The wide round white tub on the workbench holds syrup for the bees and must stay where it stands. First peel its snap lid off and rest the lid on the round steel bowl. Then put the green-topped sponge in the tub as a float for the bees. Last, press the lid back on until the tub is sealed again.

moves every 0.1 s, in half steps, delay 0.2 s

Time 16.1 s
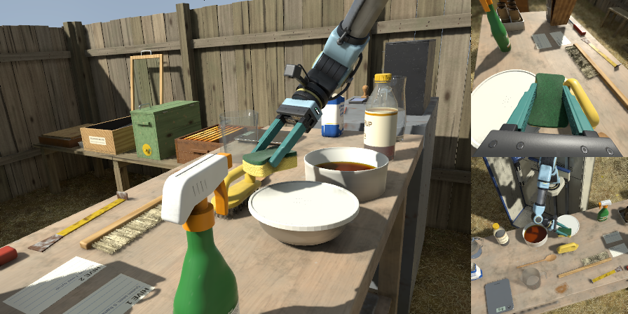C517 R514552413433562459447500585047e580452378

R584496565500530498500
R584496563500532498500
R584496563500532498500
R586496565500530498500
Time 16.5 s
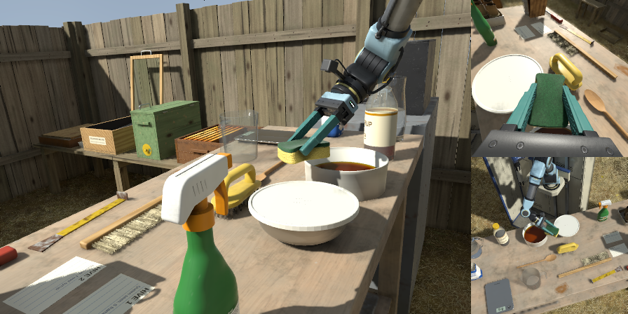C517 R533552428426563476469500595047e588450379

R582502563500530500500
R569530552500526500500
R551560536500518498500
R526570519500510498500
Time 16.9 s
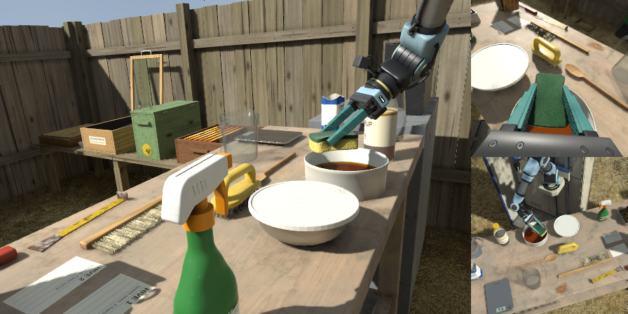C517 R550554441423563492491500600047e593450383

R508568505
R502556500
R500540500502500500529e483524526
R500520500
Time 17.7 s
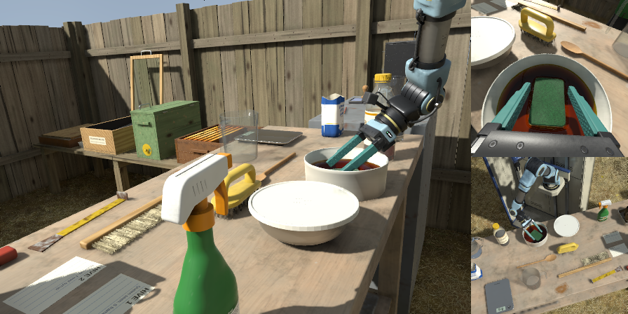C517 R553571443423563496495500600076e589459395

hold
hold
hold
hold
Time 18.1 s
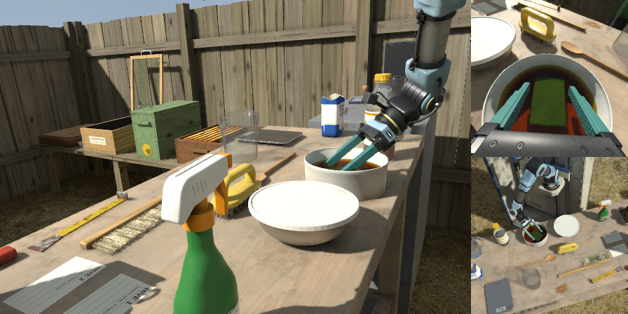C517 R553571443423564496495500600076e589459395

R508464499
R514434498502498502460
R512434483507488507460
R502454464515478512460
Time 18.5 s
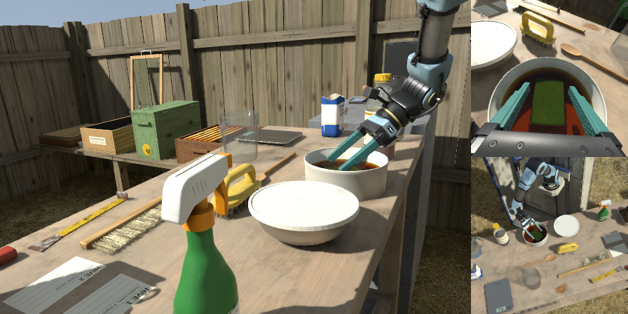C517 R555564443423563496495499600076e592455390

R495474455519474514460
R493488453520474516468
R491494453520474518500
R489496451520474520500
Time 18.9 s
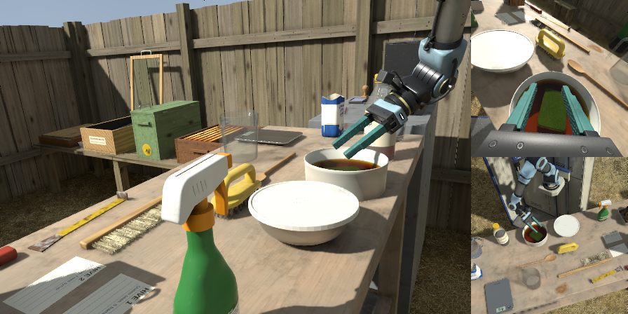C517 R554558434418556490478485596040e595452387

R491498451522474520500
R491496453522474518500
R491496451522474520500
R491496451522476520500
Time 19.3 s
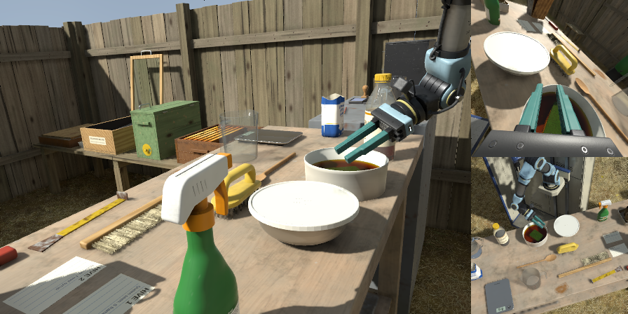C517 R552557424413546482463465586026e597452388

R491496451520478520500
R491496449520478522500
R491496449522478524500
R491496449522478524500
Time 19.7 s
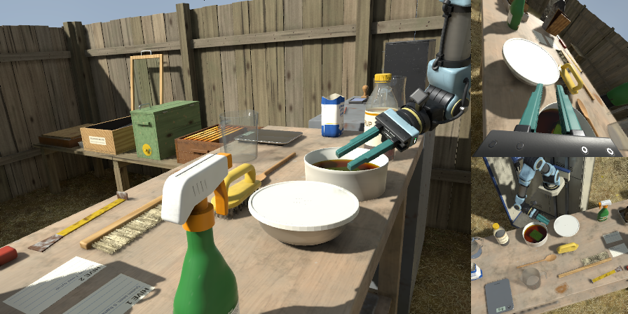C517 R550557413410535473457445572026e597454391

R491496449522478524500
R493496449522480524500
R493496449520480524500
R491496449519482526500
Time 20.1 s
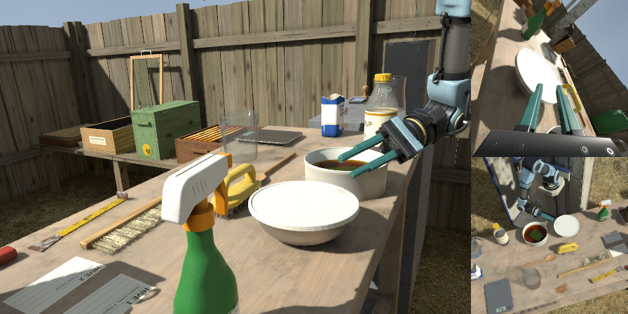C517 R548556401410524463459426554026e597457395

R492494447521482528500
R494494447519482528500
R494496447519484528500
R492496447519486528500e484524522
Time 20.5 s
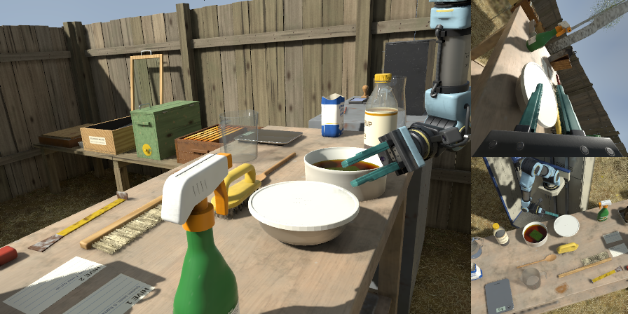C517 R546555390412511454469412536026e596461400

R492496447519486530500e482524522
R492496445519486532500
R494494445517488532500
R494498445517488530500
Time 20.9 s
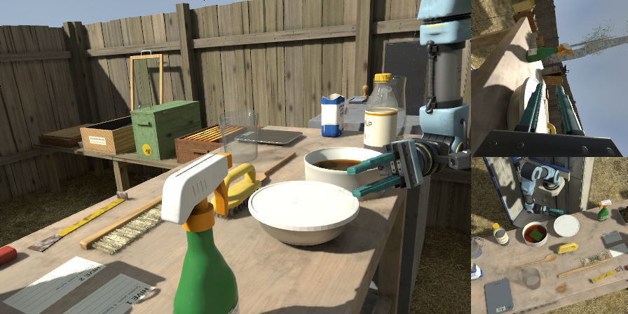C517 R544554378416499445488403521026e593466405

R493518453520490524500
R492538463521492514500
R492552481518494500500
R494556497513498489500
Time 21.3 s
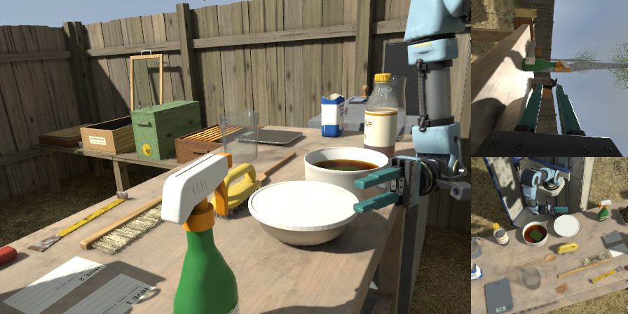C517 R542558368422492438505400506026e589474411

R498536504507500491500
hold
hold
hold
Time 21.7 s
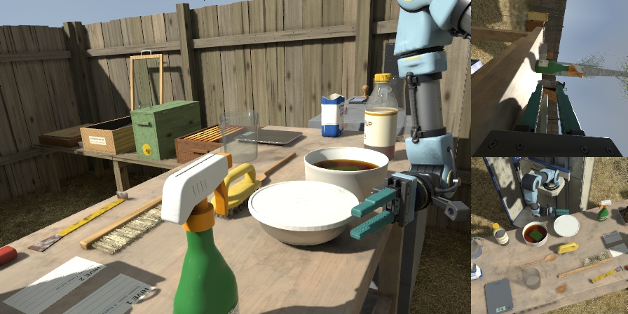C517 R542566368422500437500400500026e586477413

R495500506
R491500511
R491500511
R493500509
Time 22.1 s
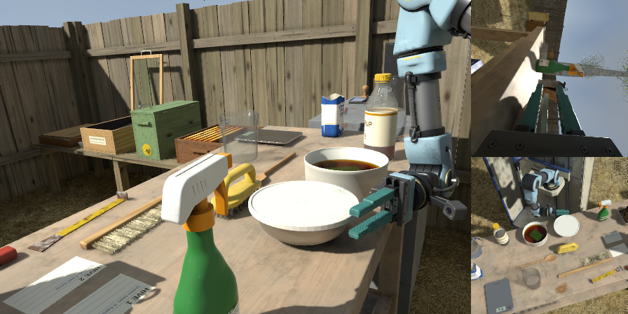C517 R540566369422500437500400500026e586477412

hold
hold
R502498498500500500474
hold
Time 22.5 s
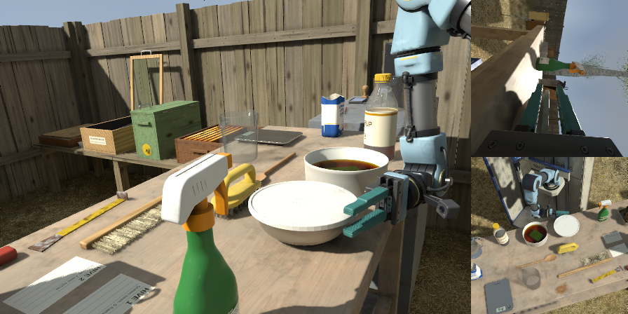C517 R539567370422500437500400500026e586477412

R500498500
hold
hold
hold
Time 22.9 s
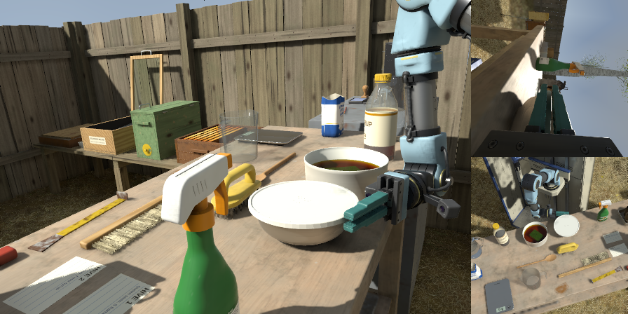C517 R540566370422500437500400500000e586477412

hold
hold
R500500500500500500526
hold
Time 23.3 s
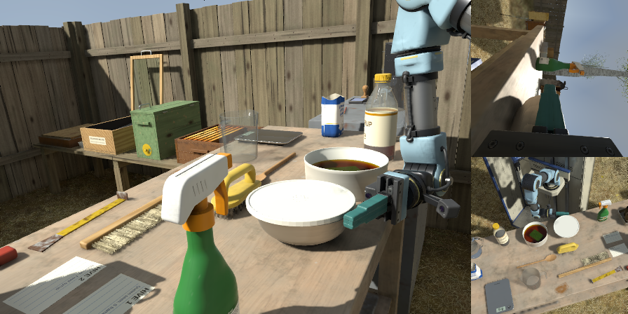C517 R540566370422500437500400500000e586477412

hold
hold
hold
hold
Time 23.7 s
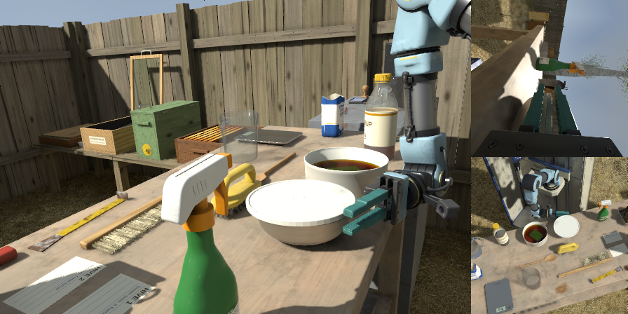C517 R539567370422500437500400500026e586477412

hold
hold
R502466498505500494474
R498436504511500487500
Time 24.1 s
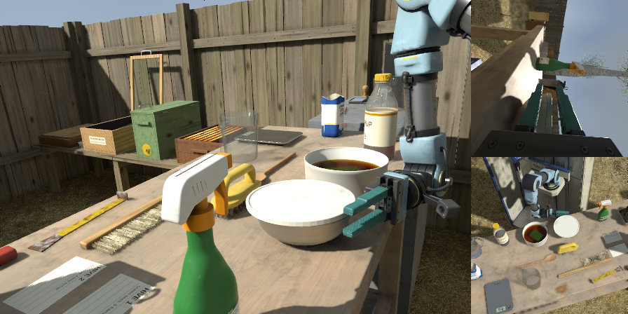C517 R539567370422500437500400500026e586477412

R477442530516498480500
R454464557518498478500
R440484576520498478500
R433498583518498478500
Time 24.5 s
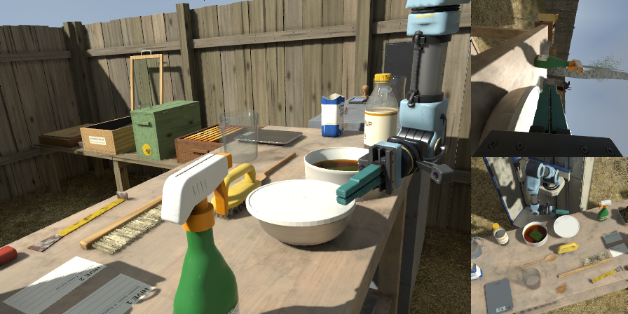C517 R534556377424518437486402489000e589458394

R430506587518498478500e470500483
R432506587518498480500e465508490
R435506586518498480500
R435510586518498480500
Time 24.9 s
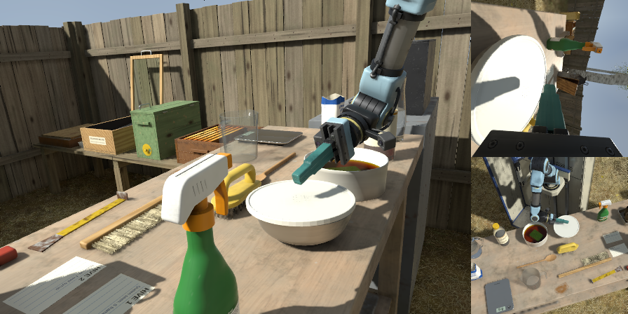C517 R520556396430539440471408475000e583457389

R439522578518498480500
R449536567516500484500
R470548539509500491500
R493552511
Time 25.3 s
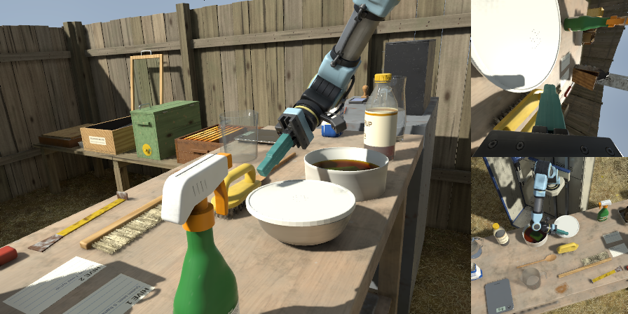C517 R506561413438556445458417463000e575463391

R507536495
R511514489
R511500487
R511498487
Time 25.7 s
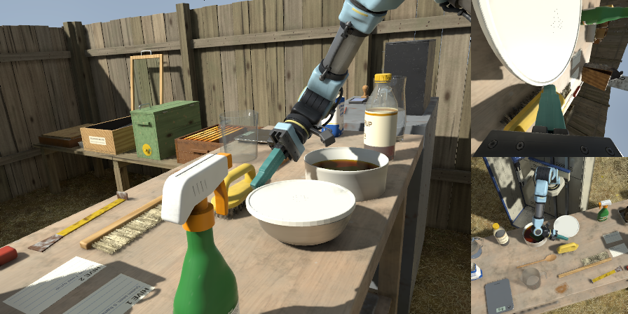C517 R506568414439557445457418462000e573466394

R511498489
R509498491
hold
hold
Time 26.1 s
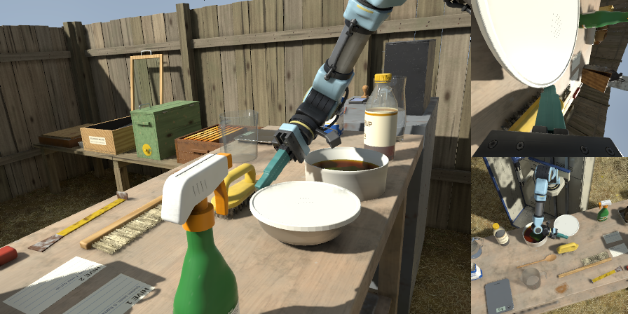C517 R508568411439557445457418462000e574465393

hold
R496492504
R493478507500500500526
R502452496495500506500
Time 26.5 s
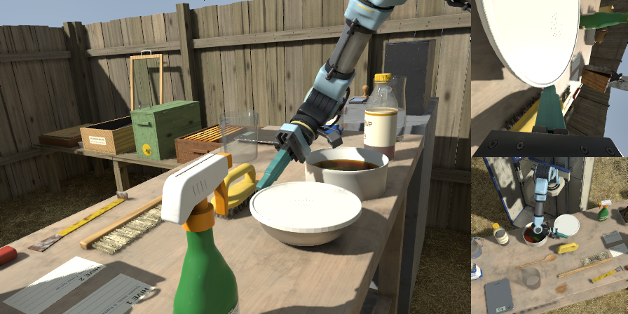C517 R508568411439557445457418462000e574465393

R516430480491502511500
R535446453486504517500
R552472429482504522500e533476489
R559488420479504524500
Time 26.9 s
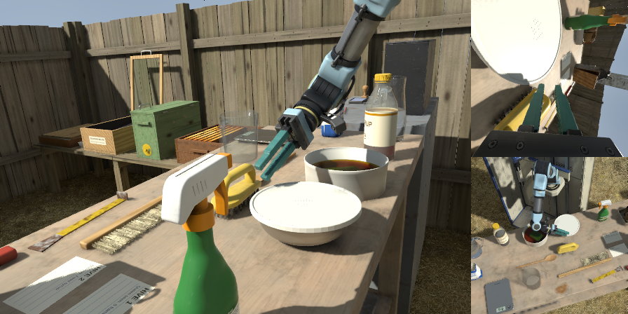C517 R511557407434549443463413468026e580459389

R561492420477506526500
R559492422477504526500
R556494426479502526500
R554496429477500528500
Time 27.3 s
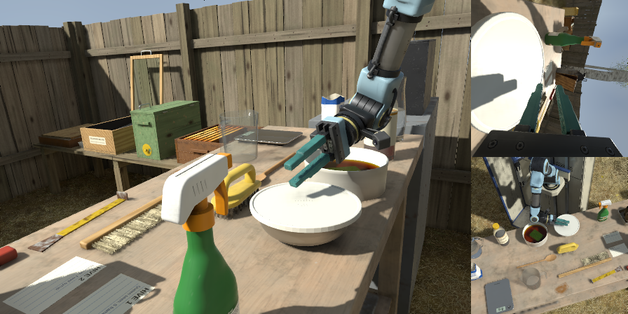C517 R524555389424526440480403484026e586457391

R551498433477498528500
R549498437479498528500
R547502441479498526500
R537526454489498513500
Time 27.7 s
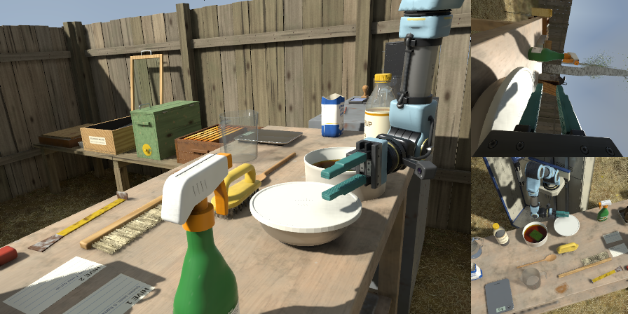C517 R535554374421499438501400500026e588466403

R526552465500498500500e480552540
R514558481507498491500e480534522
R503546494509498487500
R500526500507498491500
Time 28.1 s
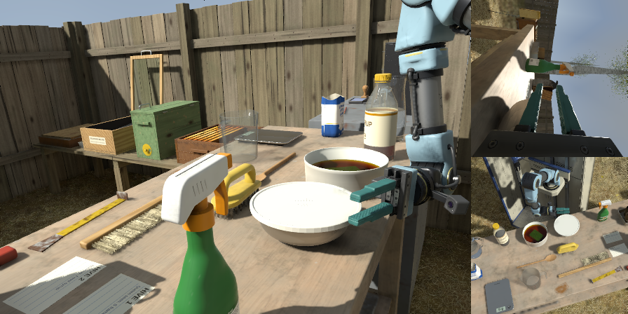C517 R541563367422495438504400503026e586477412

hold
hold
hold
hold
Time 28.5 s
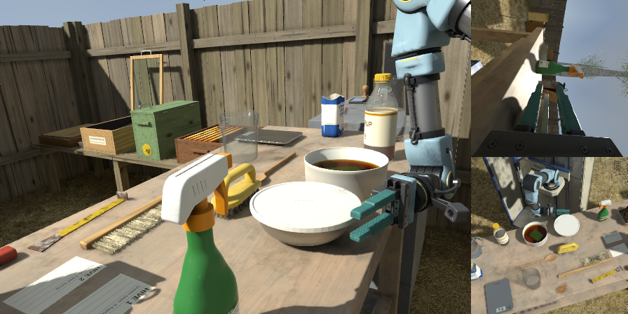C517 R541566367422500437500400500026e585477412

hold
hold
hold
R493500505
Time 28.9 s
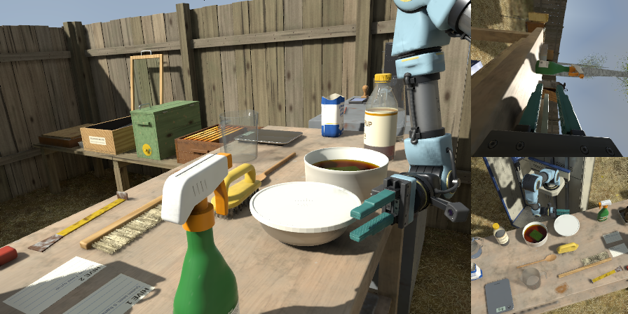C517 R541566367422500437500400500026e585477412

R489500511
R491500511
R495498508
R498498504
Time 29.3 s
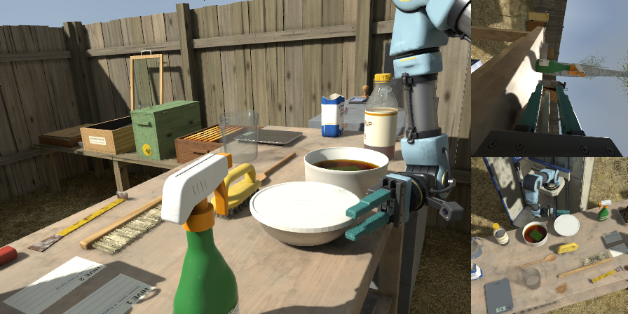C517 R539567369422500437500400500026e584477412

hold
hold
R500500498500500500474
hold
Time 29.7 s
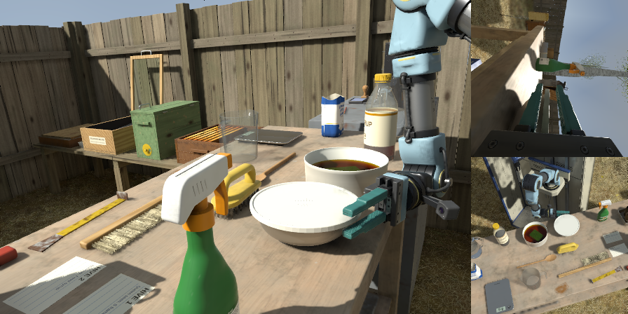C517 R539567369422500437500400500026e584477412

hold
hold
hold
hold
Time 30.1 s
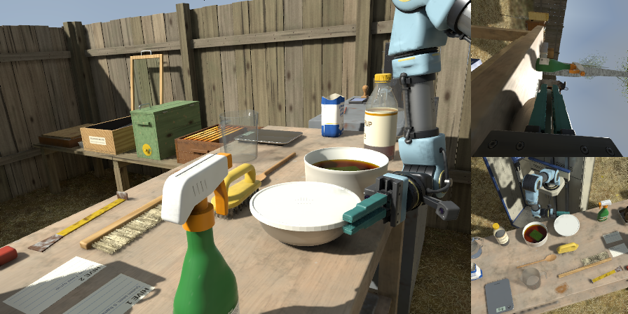C517 R539567369422500437500400500009e584477412

hold
hold
R500478500
R504458502
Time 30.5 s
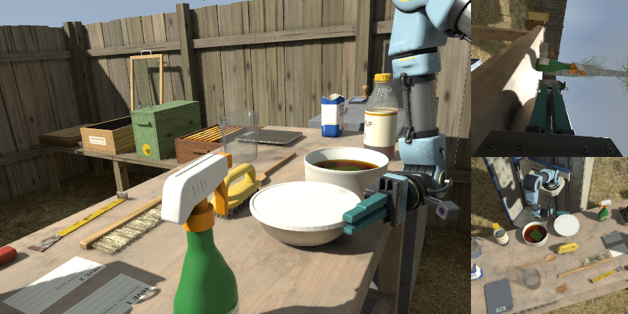C517 R539567369422500437500400500009e584477412

R514446522500502500500
R525442545500506500500
R535458568498516500500
R537478586496526500500
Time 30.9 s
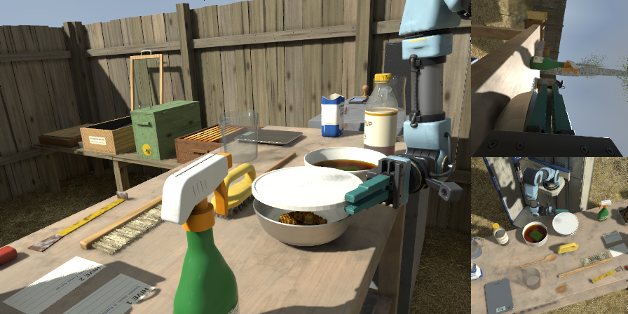C517 R542556374421501439499400500009e590467405

R536490594496530500500
R536494596496532500500
R538496597496534500500e533504512
R538496595496534498500
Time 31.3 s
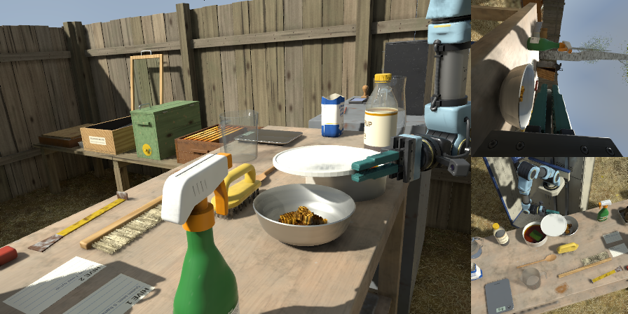C517 R550553394410500457499400503009e601465406

R534496592496532498500
R533496584494528499500
R524508559492520499500
R513516534490512499500
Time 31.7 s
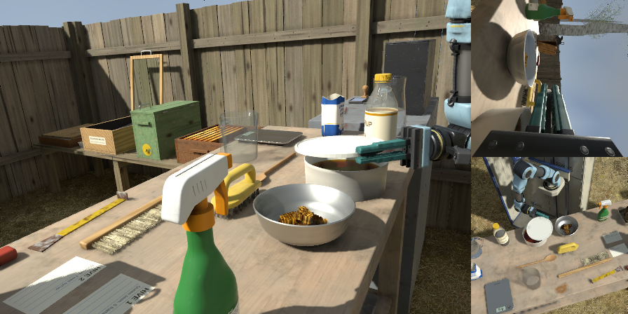C517 R558552414402500479499400507009e607466408

R504512515
hold
hold
hold
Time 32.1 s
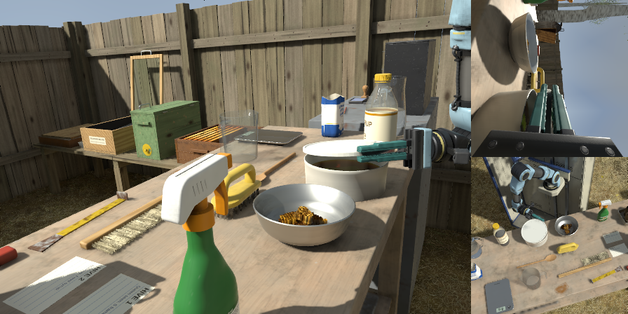C517 R559555419401499484499401512009e608469411

R498506498
R498514498
R498514500
R500512500
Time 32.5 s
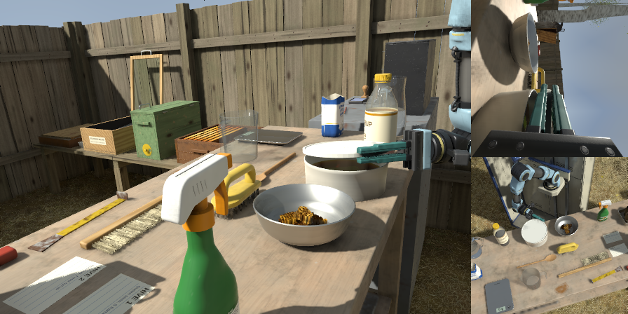C517 R559557419401499484499401511009e608470412

R500510496502500500500
R501508492504500500500
R501508492506500501500
R503510492506500501500
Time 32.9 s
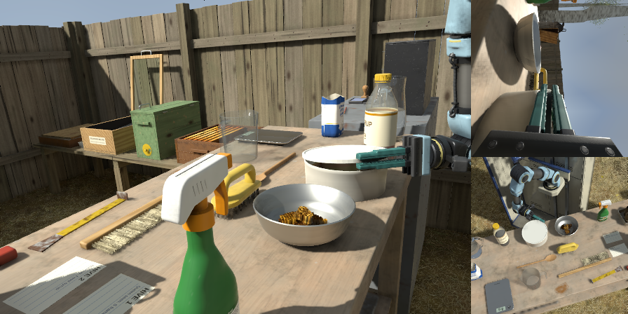C517 R559559418401499484499401510009e608472414

R501512492508500501500
R501514494510500501500
R500512496510500501500
R500510498508500501515
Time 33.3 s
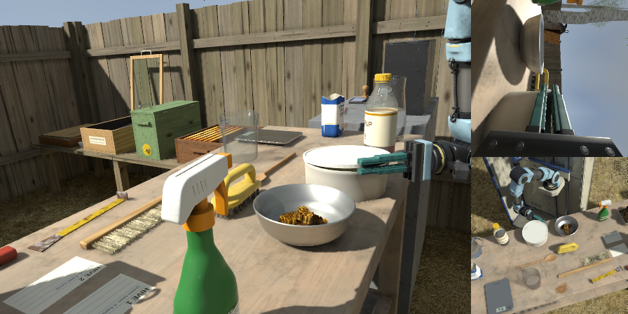C517 R559562417401500485500400504009e608474416

hold
hold
hold
hold
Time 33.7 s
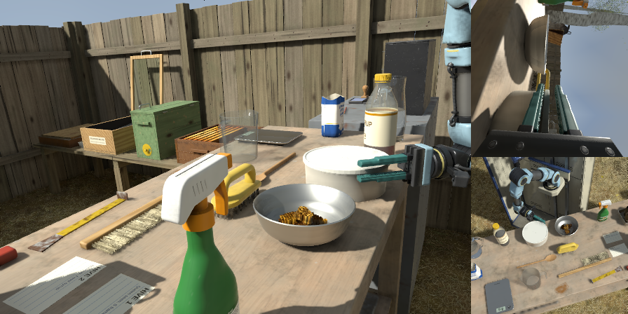C517 R559563417401500485500400500024e608476417

hold
hold
hold
hold
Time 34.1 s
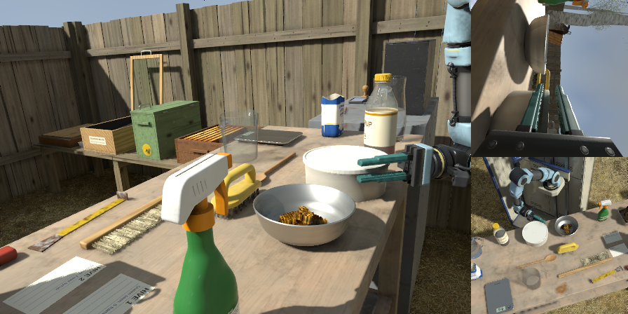C517 R559563417401500485500400500024e608476417

hold
hold
hold
hold
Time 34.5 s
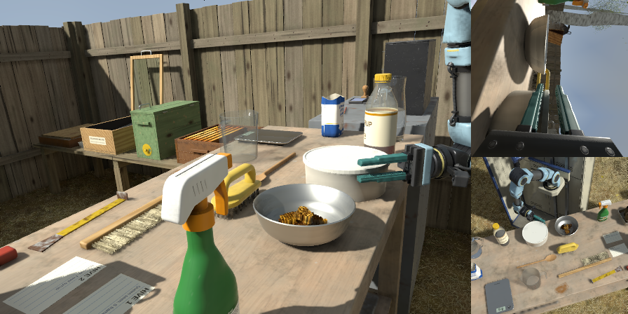C517 R559563417401500485500400500024e608475417

hold
hold
hold
hold
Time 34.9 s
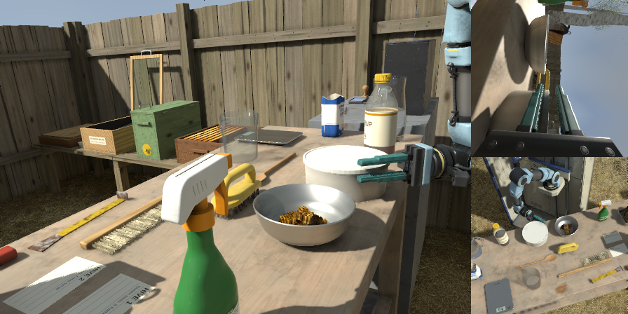C517 R559563417401500485500400500024e608475417

hold
hold
hold
hold
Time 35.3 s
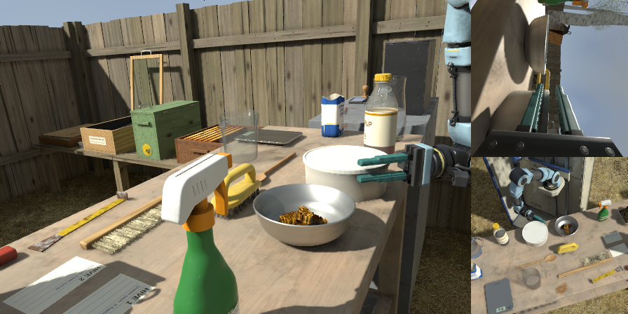C517 R559563417401500485500400500024e608475417

hold
hold
hold
hold
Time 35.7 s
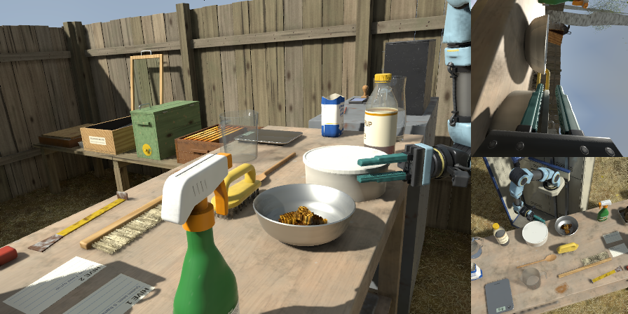C517 R559563417401500485500400500024e608475417

hold
hold
R501498488
R505494476500500498500
